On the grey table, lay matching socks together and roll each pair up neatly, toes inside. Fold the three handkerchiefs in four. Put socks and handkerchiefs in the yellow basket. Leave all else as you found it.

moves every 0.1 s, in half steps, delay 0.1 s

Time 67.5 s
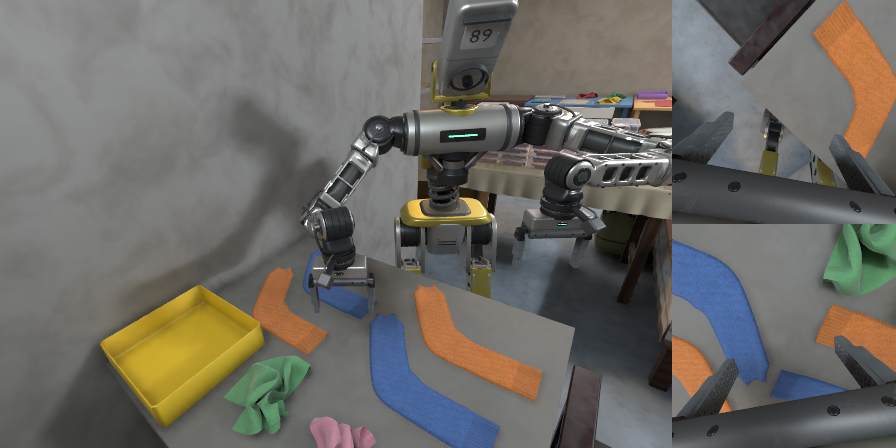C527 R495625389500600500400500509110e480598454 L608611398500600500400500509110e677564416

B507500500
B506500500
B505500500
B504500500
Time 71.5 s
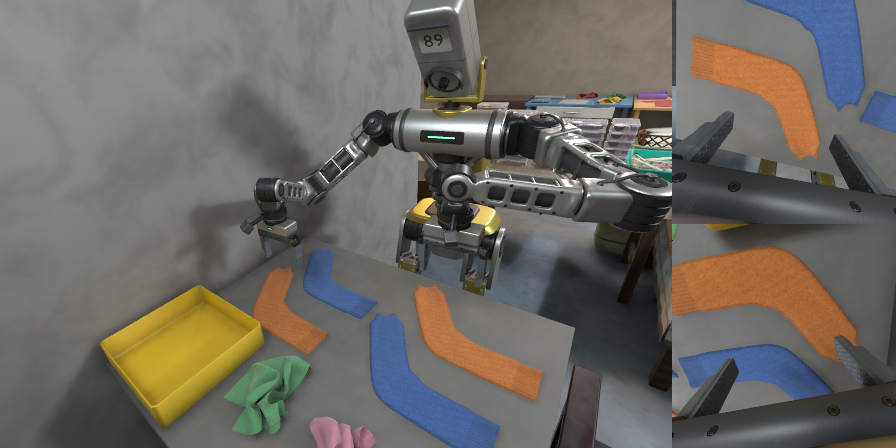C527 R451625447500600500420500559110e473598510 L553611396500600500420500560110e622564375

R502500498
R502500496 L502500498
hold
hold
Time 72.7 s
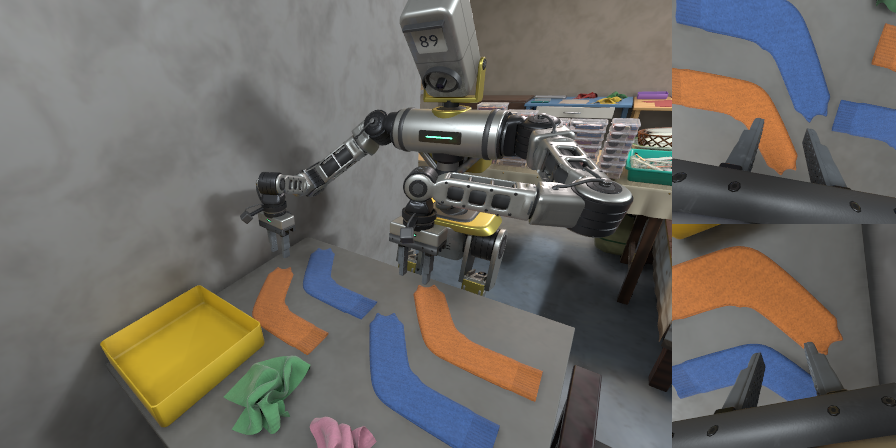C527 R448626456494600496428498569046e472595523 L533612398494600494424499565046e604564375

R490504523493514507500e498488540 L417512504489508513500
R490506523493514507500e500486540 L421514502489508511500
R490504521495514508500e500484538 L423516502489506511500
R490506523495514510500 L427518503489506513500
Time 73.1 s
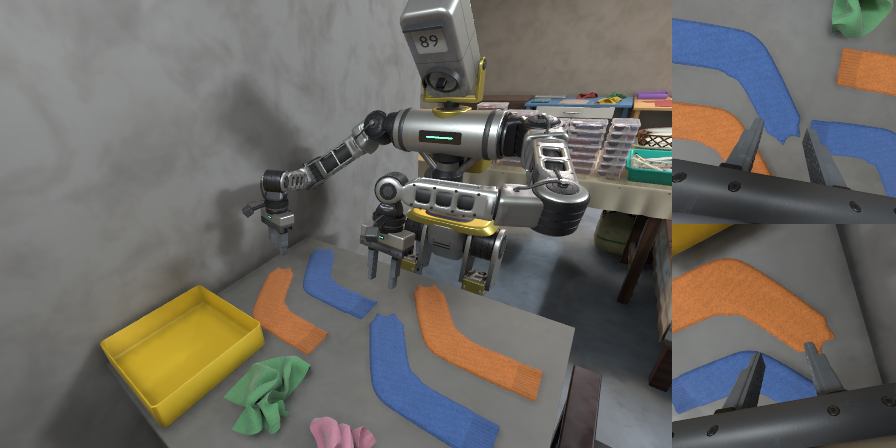C527 R446626461488599492435498576046e472592532 L515615398485598486428499569046e590565380

R483504530493516509500 L429516509489506513500
R500504504498500500500 L518492506502498496500 B500500500
hold
hold
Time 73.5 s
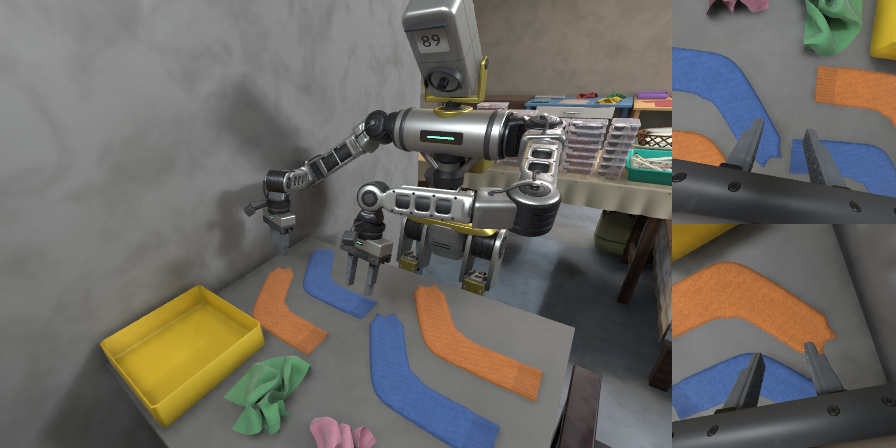C527 R447627461487599491437498578046e472592533 L507617398481597483430498571046e585566383

R495502506
hold
R496502504e504508496
R496502502e509518491
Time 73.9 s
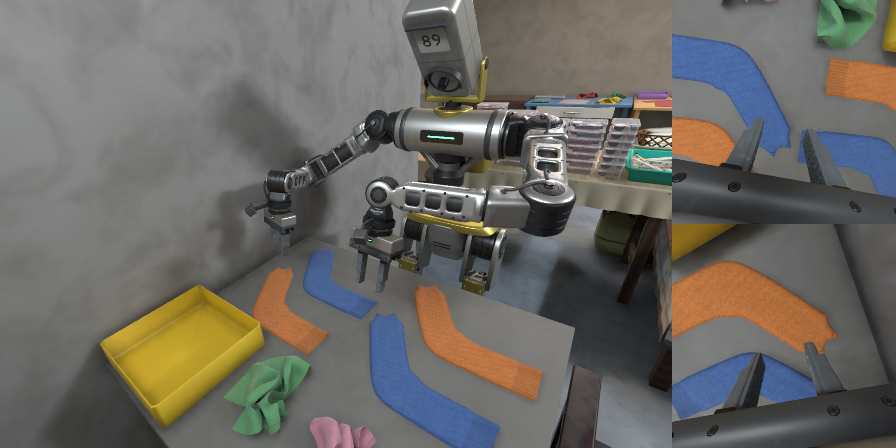C527 R447627461487599491437499578046e472592534 L510616398482597484429498570046e587565381

Re513524489
R502500500e513520491 L502500498
hold
hold
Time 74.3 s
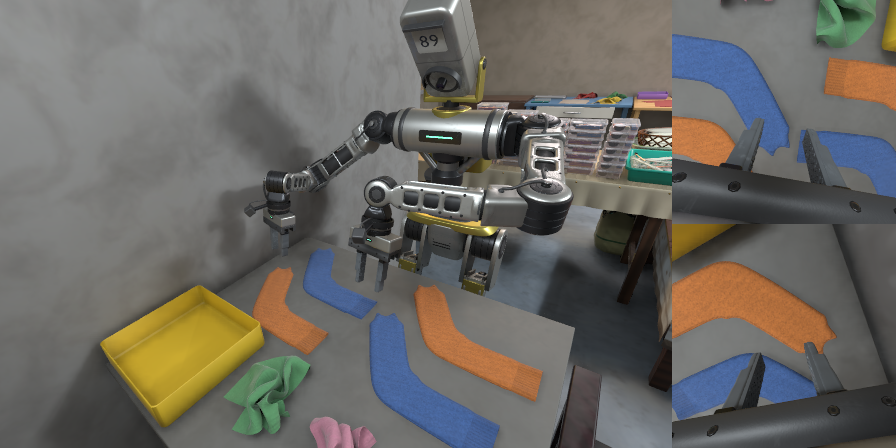C527 R447627461487599491437499578046e474596532 L510616398482597484429499570046e587565381

hold
hold
hold
R499502494498500502500
R497506486493502505500e513520491
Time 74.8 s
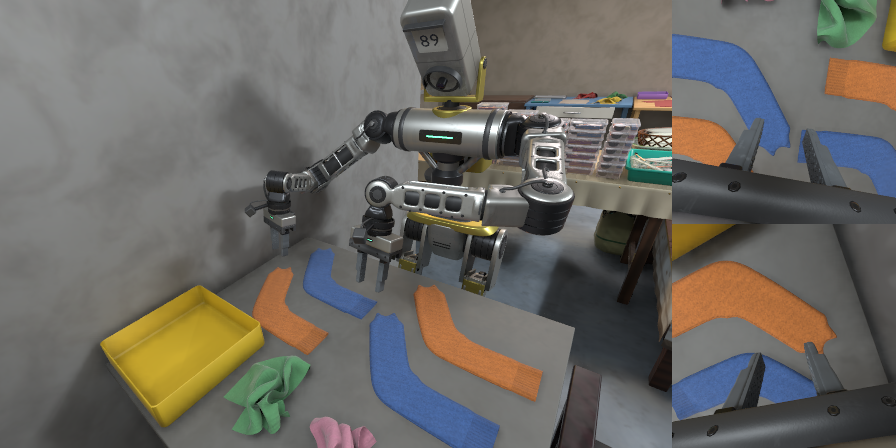C527 R447627461487599491437499578046e474596532 L510616398482597484429499570046e587565381

R494510475487506507500e528538485
R491514471483508510500e540550478
R487520473481512514500e553558477
R486526483483518514500e567564474
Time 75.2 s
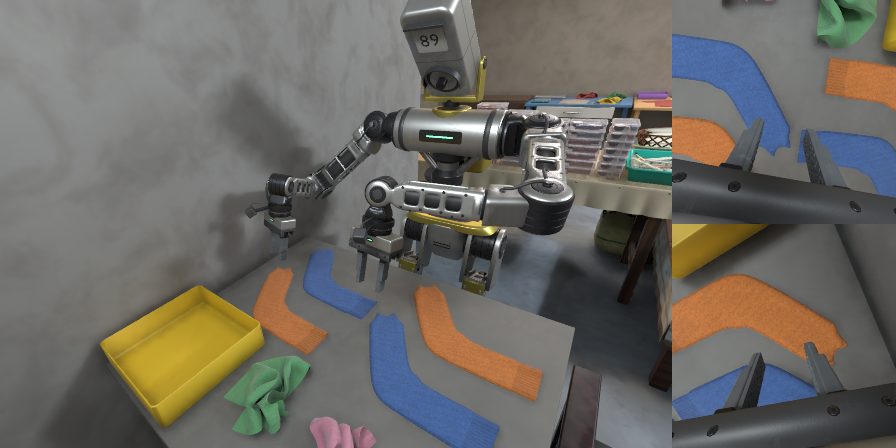C527 R446629457482597483440502580046e480603528 L510616398482597484429499570046e587565381

R482530500484526515500e579564474
R482538520489530513500e587560476
R486546539495532512500e590554481
R491550553501532510500e590544483
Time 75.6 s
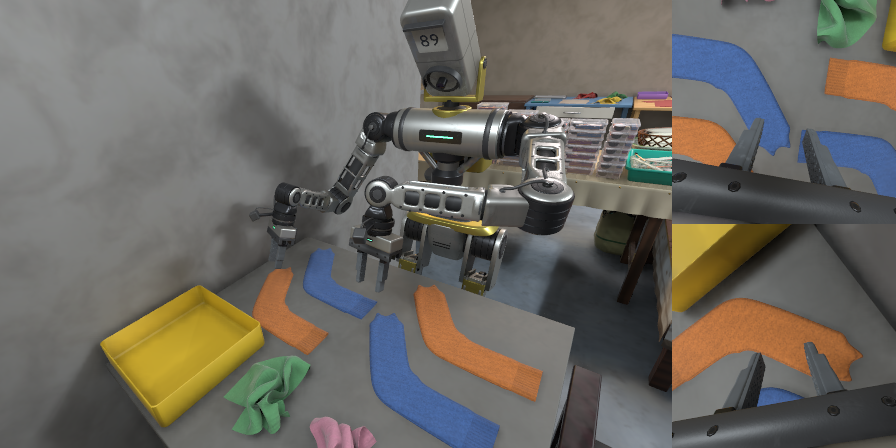C527 R442636456469592477454507589046e496616523 L510616398482597484429499570046e587565381

R496548562505530507500e584532486
R502544562508526505500e571522489
R505534553508520503500e553516493
R505522535506514501500e533510495
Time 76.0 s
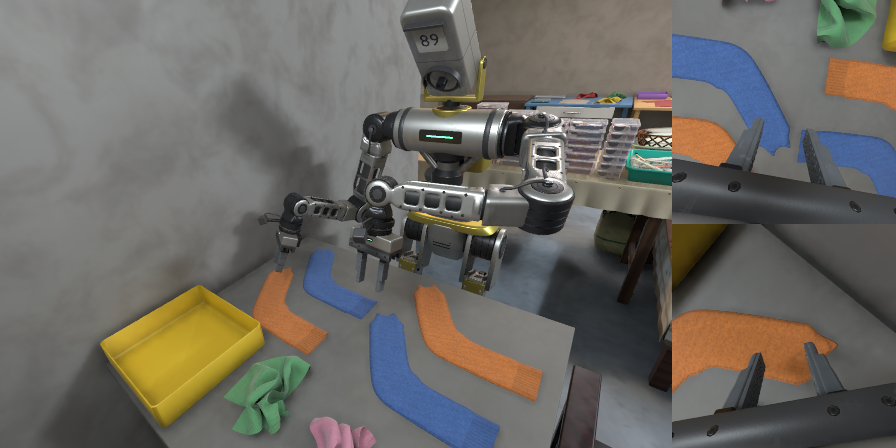C527 R441646469460591487474503597046e513624520 L510616398482597484429499570046e587565381

R503510514
hold
R500500500
hold
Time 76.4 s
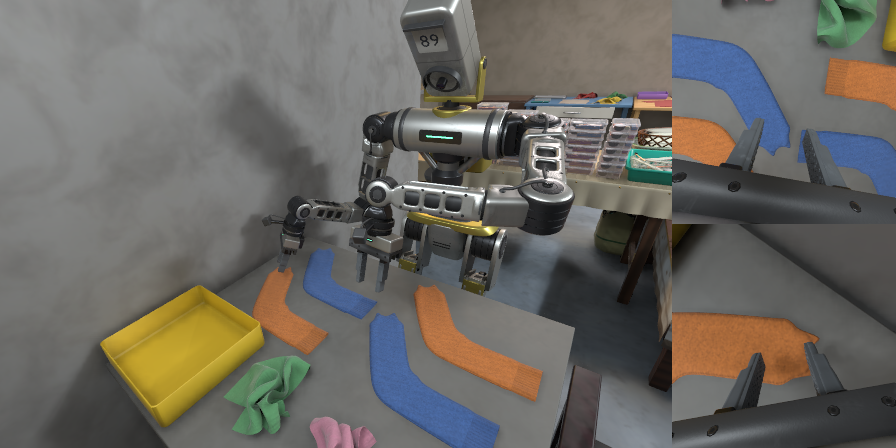C527 R442649473459591492480500598046e518625520 L510616398482597484429499570046e587565381

hold
L490502501
L478504502498502502500
L457510506493504505500
L437516506491506509500
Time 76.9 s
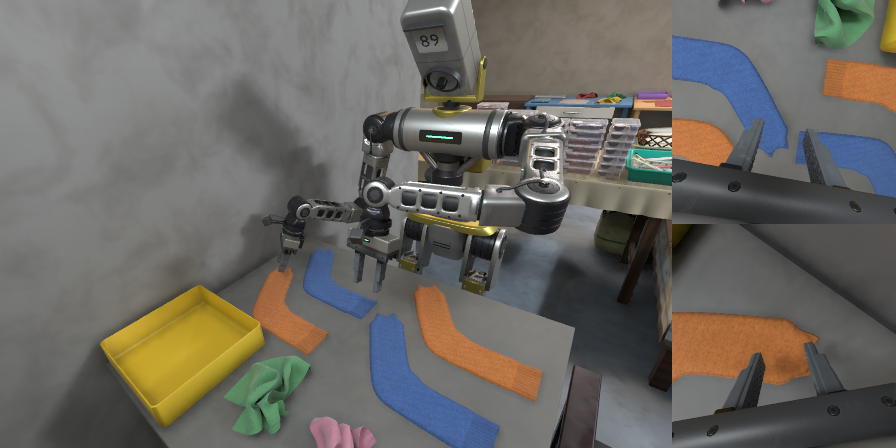C527 R442649473459591492480500598046e517625520 L508616398482597484429499571046e585565382

L429524507489506511500
L431528507489506511500
L435532506489506513500
L439534506489506513500
